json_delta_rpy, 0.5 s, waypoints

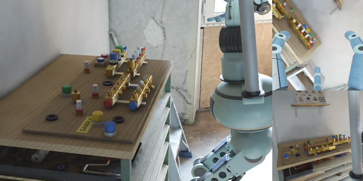R 80 -312 279, 93 36 -10, 37 -87 32, 137, tips 0 -77 147, 66 38 147, -66 38 147. Base. Camera 4 1830 700, 20 -91 -37, -98 -21 0

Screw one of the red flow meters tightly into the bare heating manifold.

{"arm": {"position": {"x": 63.5, "y": 80.4, "z": -23.2}, "rotation": {"roll": -14.5, "pitch": 2.7, "yaw": 15.1}, "grip": 0.70, "thumb": {"thumb_x": 0.0, "thumb_y": 14.8, "thumb_z": -0.5}, "index": {"index_x": -19.2, "index_y": -11.3, "index_z": -0.5}, "middle": {"middle_x": 19.2, "middle_y": -11.3, "middle_z": -0.5}}}
